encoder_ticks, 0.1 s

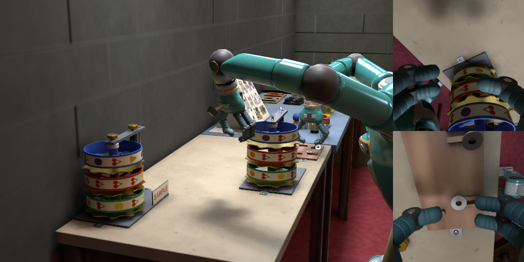R joints 110 90 -78 135 97 -80 -108, 385 -242 48, 0 0 -100, -100 4 0, 35, tips 0 -27 130, 12 25 130, -12 25 130. L joints 143 87 -105 85 -53 96 -7, 506 329 204, -14 -22 -96, 84 -55 0, 41, tips 0 29 130, 12 -28 131, -12 -28 131. Torso joints 366. Base. Camera 82 1750 597, 35 -90 -24, -93 -36 -1
3296,3074,1155,3583,3148,1135,818,35,0,-27,130,12,25,130,-12,25,130,3670,3035,859,3014,1446,3139,1964,41,0,29,130,12,-28,131,-12,-28,131,366,0,0,2048

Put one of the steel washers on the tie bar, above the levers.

3288,3067,1152,3584,3137,1140,824,34,0,-27,129,12,26,131,-12,26,131,3670,3035,859,3014,1446,3139,1964,41,0,30,130,12,-29,131,-12,-29,131,366,0,0,2048
